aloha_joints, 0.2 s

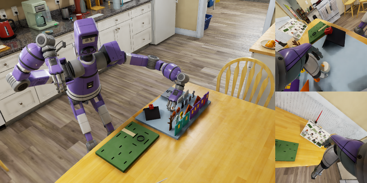R joints 152 60 -65 106 -89 115 -128, 418 -274 497, 0 0 -100, 99 -15 0, 96, tips 15 -12 123, 21 106 124, 4 106 125, -13 107 122. L joints 67 67 -39 68 111 -79 -84, 475 423 53, 0 -2 -100, -30 95 -2, 54, tips 15 -12 124, 24 -81 126, 6 -81 125, -10 -40 66. Torso joints 403. Base. Camera 1500 -505 1111, -71 44 -55, 56 83 -5
[1.173, 1.164, -0.688, 1.188, 1.932, -1.387, -1.472, 0.56, 0.015, -0.012, 0.124, 0.024, -0.081, 0.126, 0.006, -0.081, 0.125, -0.010, -0.040, 0.066, 2.650, 1.045, -1.140, 1.855, -1.555, 2.011, -2.226, 1.00, 0.015, -0.012, 0.123, 0.021, 0.106, 0.124, 0.004, 0.106, 0.125, -0.013, 0.107, 0.122, 0.403, 0.000, 0.000, 0.000]

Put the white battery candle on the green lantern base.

[1.164, 1.151, -0.706, 1.166, 1.935, -1.364, -1.499, 0.57, 0.015, -0.012, 0.124, 0.024, -0.081, 0.126, 0.006, -0.082, 0.125, -0.010, -0.041, 0.066, 2.651, 1.044, -1.140, 1.855, -1.555, 2.012, -2.226, 1.00, 0.015, -0.012, 0.123, 0.021, 0.106, 0.124, 0.004, 0.106, 0.125, -0.013, 0.107, 0.122, 0.403, 0.000, 0.000, 0.000]
